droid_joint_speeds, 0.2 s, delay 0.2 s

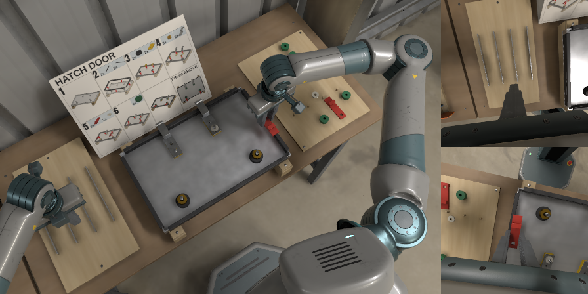R joints 89 50 -83 124 -88 95 70, 503 -236 104, 1 0 -100, -6 100 0, 23. L joints 97 64 -87 116 -84 96 -128, 519 370 137, 0 0 -100, 0 -100 0, 0. Torso joints 674. Base. Camera 139 155 1169, 31 -20 -93, -53 -85 0

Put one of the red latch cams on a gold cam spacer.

[0.00, -0.25, 0.00, 0.32, 0.02, -0.04, 0.62, 0.99, 0.00, 0.00, 0.00, 0.00, 0.00, 0.00, 0.00, 1.00, 0.000, 0.000, 0.000, 0.00]
